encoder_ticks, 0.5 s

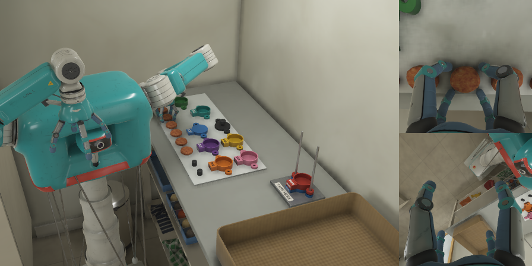R joints 112 40 -52 91 120 -115 -2, 345 -78 1313, 0 0 -100, 0 100 0, 126, tips 0 -73 123, 72 0 123, 0 72 123, -72 0 123. L joints 111 136 98 92 -95 -56 13, -351 465 882, 0 0 -100, 79 62 0, 66, tips 0 40 123, 39 0 123, 0 -40 123, -39 0 123. Torso joints 497. Base. Camera 1299 -241 1925, -74 40 -54, 47 88 0
3323,2501,1459,3089,3410,735,2027,126,0,-73,123,72,0,123,0,72,123,-72,0,123,3315,3597,3161,3095,965,1413,2191,66,0,40,123,39,0,123,0,-40,123,-39,0,123,497,0,0,2048

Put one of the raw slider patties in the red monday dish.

3323,2501,1459,3089,3410,735,2027,126,0,-73,123,72,0,123,0,72,123,-72,0,123,3315,3597,3161,3095,965,1412,2191,36,0,29,123,27,0,121,0,-27,122,-27,0,122,497,0,0,2048
